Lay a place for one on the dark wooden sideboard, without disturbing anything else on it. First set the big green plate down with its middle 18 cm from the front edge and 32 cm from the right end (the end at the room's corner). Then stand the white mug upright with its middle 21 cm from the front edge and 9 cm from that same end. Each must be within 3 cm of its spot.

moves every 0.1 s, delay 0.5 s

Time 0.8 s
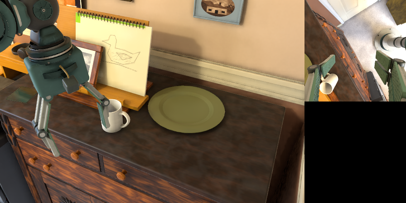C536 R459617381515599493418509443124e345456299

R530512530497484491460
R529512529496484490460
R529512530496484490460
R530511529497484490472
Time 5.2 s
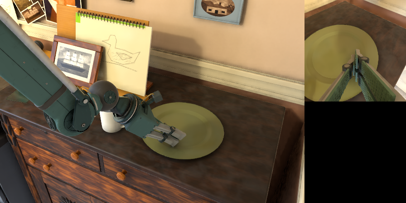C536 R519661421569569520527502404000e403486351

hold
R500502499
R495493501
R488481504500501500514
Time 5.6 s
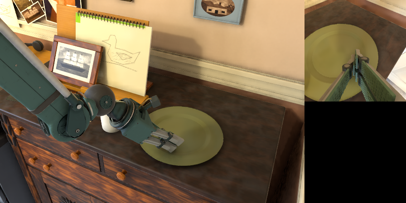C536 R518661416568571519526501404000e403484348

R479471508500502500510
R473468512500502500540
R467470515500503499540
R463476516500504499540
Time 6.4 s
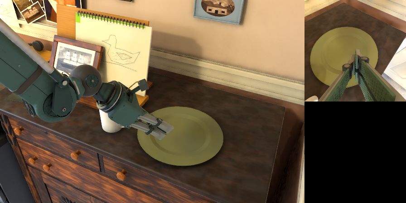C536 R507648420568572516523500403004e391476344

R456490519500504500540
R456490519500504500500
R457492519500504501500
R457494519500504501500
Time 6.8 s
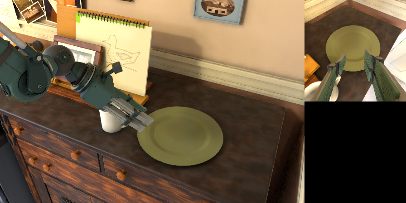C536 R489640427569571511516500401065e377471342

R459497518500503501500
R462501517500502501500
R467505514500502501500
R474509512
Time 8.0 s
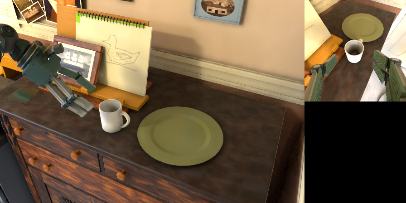C536 R446637445570571502504500400114e357469349

R526526502
R523524502
R519520501500500500488
R515515500
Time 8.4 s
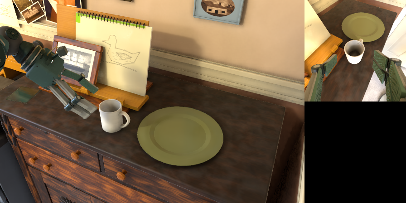C536 R450641446570571503504500400114e359470351

R512512500
R507507500
hold
hold
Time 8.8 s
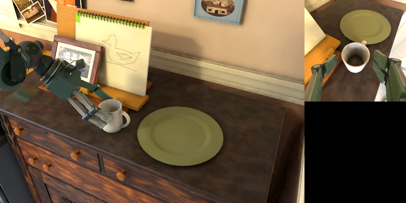C536 R461652447570571503504500400114e368477362

R499499500500500500460
hold
R500500500
hold
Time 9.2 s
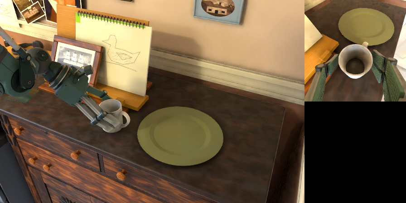C536 R465656447570571503504500400102e373481366

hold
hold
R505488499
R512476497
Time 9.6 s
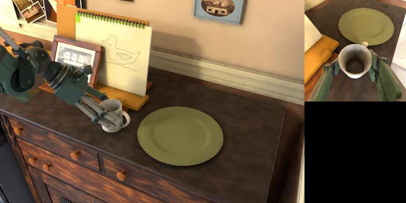C536 R465656447570571503504500400076e373481366

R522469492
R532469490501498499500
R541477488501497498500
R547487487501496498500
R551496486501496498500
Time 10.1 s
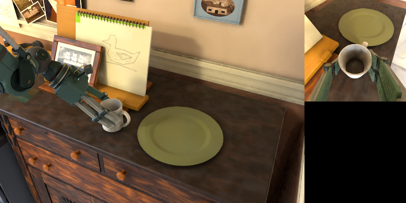C536 R466654447570571502504500400076e373480365

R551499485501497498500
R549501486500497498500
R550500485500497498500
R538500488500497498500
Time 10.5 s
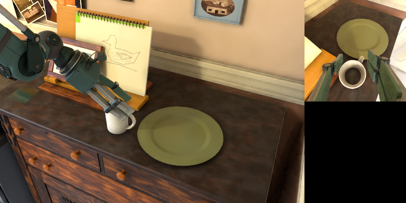C536 R479642443569573503505499400078e374474353

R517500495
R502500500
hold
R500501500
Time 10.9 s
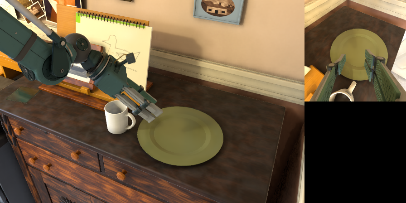C536 R502641437569572507510500401062e383476350

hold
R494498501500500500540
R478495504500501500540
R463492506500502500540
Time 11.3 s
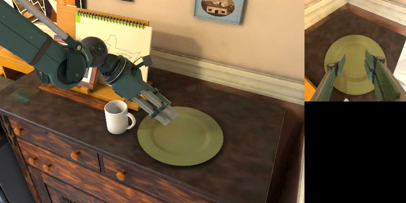C536 R512641434569572509513500401062e387477349

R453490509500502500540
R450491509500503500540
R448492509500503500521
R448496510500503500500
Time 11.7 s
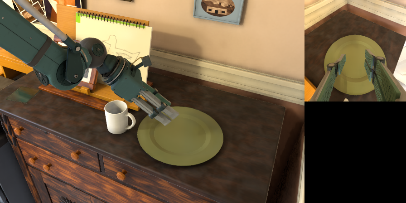C536 R511640435569571509513500401062e387477349

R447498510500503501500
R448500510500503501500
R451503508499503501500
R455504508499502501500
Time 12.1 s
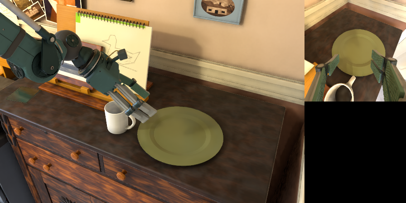C536 R491636438570571507510500400102e376472347

R461504508500502501500
R470504506
R485503503
hold
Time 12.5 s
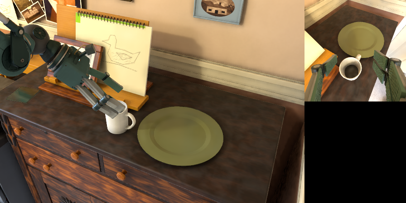C536 R468635442571570504505501400114e366469347

hold
R513512501500501502500
R525524502
R531529502499500501500
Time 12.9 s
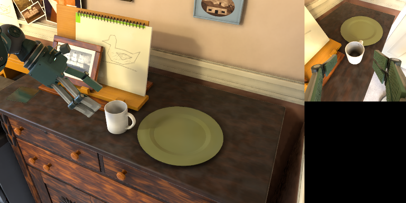C536 R451636444572570502502501400114e359469350

R527526500499500501500
R525523500
R521521501500500501488
R516516500
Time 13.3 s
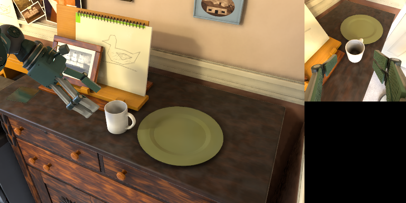C536 R452638444570571502502500400114e361470351

R513513501
R507507500
hold
R499499499
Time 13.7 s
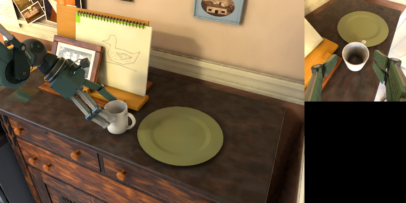C536 R465651445570572501502500400114e370477361

R499499500500500500460
R500500500
hold
hold
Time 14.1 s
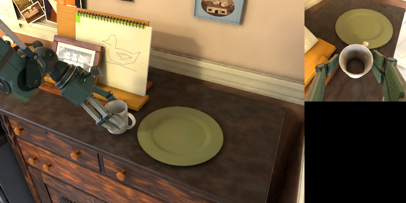C536 R471656446569572501501500400102e375481366

hold
hold
R505489499
R511477497
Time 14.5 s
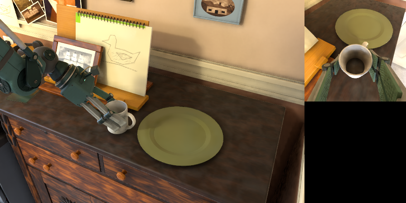C536 R470656445569572501502500400076e375481365

R520470493500499500500
R530469492501498499500
R539476488501498498500
R544486487501497498500
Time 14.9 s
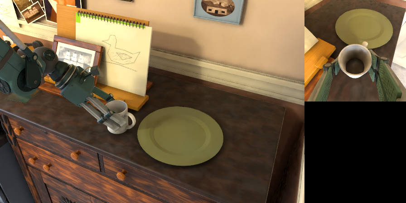C536 R471656445570572501502500400076e375481365

R548494487500496497500
R548498486500496498500
R548499486500496498500
R549499486500496498500
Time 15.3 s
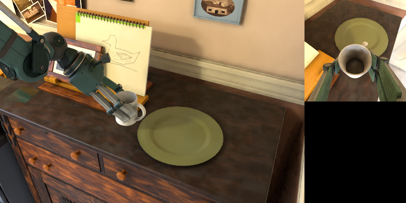C536 R481643442568573501503499400076e375476356

R548499487501496498500
R548500486501496498500
R548500486500496498500
R548500487500496499500
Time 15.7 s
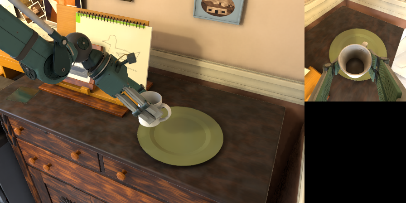C536 R502641437568573505508500400076e382476350

R548499486500496499500
R548499486500496498500
R548500486501497498500
R548501486501497498500
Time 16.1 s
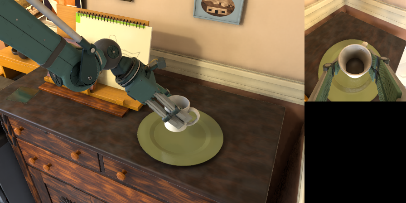C536 R524641431569572510514500401076e392478348

R547504486500497498500
R544508488500497499500
R537514490500498499500
R531519491500498498500
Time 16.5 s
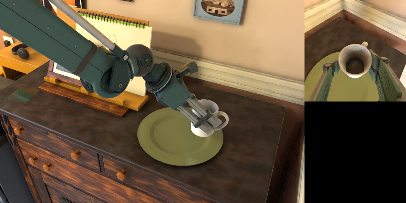C536 R546641425568572514520500402076e402482345

R523520493
R516521495
R510518497500500500500
R507514498
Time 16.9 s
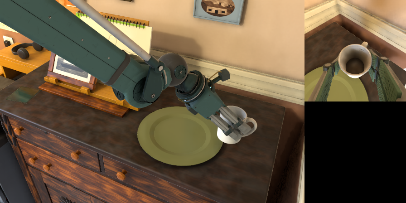C536 R566643420567572517524500403076e414488343

R503509499
R500505500
hold
hold
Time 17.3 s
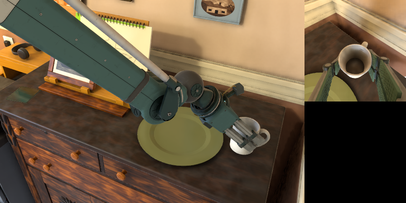C536 R576653417568571518526500403076e423496344

hold
R500499500
hold
hold
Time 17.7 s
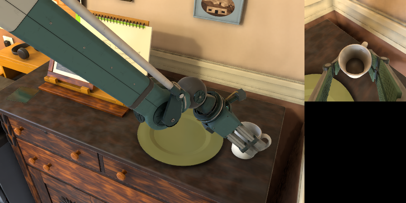C536 R577656416568571518526500403076e426499345

hold
R500500500500500500532
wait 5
R496496499
R487487497
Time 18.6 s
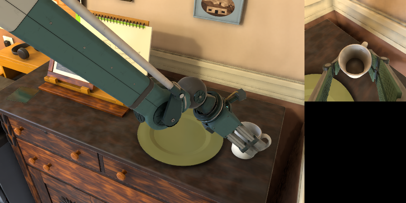C536 R577656416568571518526500403076e426499345

R477477494
R470471493
R468467492
R468466492
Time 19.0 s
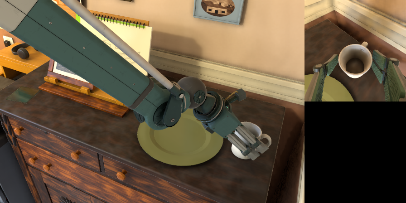C536 R577656416568571518526500403108e426499345

R470468492
R473471493
R479477494
R489489497
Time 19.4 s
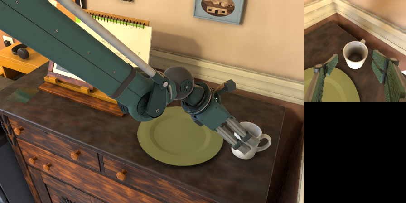C536 R566645414568571518526500403108e418490341

hold
hold
hold
hold
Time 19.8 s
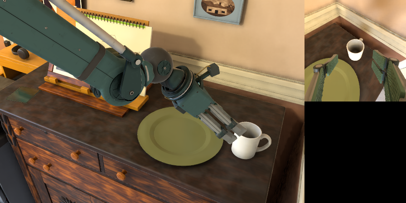C536 R553631410568571518526500403108e403478334

hold
hold
hold
hold
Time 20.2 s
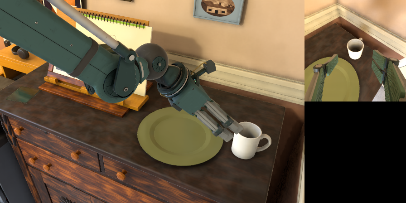C536 R551630410568571518526500403108e400476333

hold
hold
hold
hold
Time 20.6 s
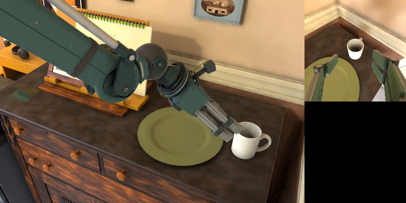C536 R551630410568571518526500403108e400476333

hold
hold
hold
hold
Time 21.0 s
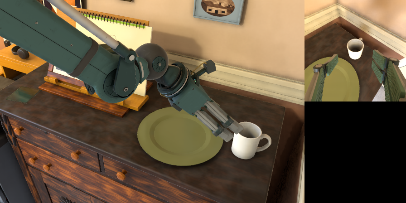C536 R551630410568571518526500403108e400476333

done
